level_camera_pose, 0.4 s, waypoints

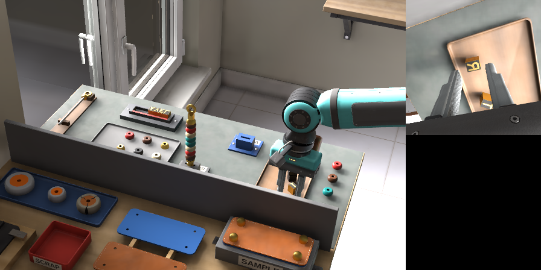R 231 1072 1192, -6 99 -11, -90 0 44, 32. Base. Camera 1127, 2 60 80, 100 -3 0
R558768548494599489410500544032 B500500500

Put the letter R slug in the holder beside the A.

R558775548494599489410500543032
